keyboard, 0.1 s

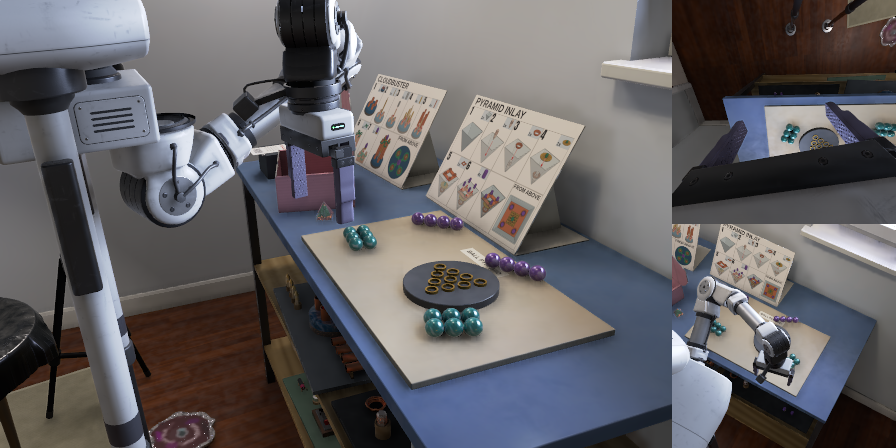R -35 265 736, 0 100 0, -51 0 86, 110. Base. Camera 541, -2 38 93, 100 6 0

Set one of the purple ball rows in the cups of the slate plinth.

> d8 f5 w17 q5 x40
